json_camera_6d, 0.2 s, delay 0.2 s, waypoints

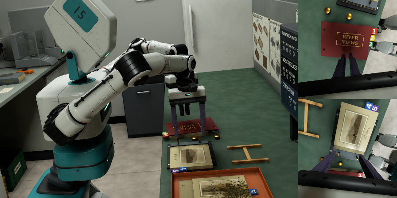R 150 120 1411, 10 95 31, -99 11 -1, 87. L 152 57 1623, 12 96 24, -94 18 -28, 14. Camera 608, -11 -95 -29
{"right": {"position": [0.150, 0.120, 1.411], "rotation": [0.042, 0.308, -0.950, -0.994, 0.107, -0.010], "gripper": 0.087}, "left": {"position": [0.152, 0.057, 1.623], "rotation": [0.312, 0.189, -0.931, -0.943, 0.182, -0.279], "gripper": 0.014}}

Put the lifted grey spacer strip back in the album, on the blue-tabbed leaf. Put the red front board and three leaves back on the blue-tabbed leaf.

{"right": {"position": [0.161, 0.108, 1.457], "rotation": [0.065, 0.324, -0.944, -0.992, 0.121, -0.027], "gripper": 0.096}, "left": {"position": [0.155, 0.057, 1.660], "rotation": [0.105, 0.225, -0.969, -0.988, 0.135, -0.076], "gripper": 0.014}}
